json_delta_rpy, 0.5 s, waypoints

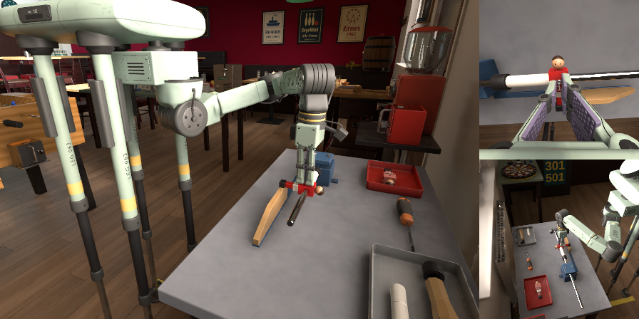R 591 14 877, 0 0 -100, -8 -100 0, 7. Base. Camera 700 -639 1177, -39 85 -36, 91 41 -1

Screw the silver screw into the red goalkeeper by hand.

{"arm": {"position": {"x": 5.3, "y": 5.7, "z": -0.1}, "rotation": {"roll": 0.0, "pitch": -0.2, "yaw": -68.9}, "grip": 0.05}}
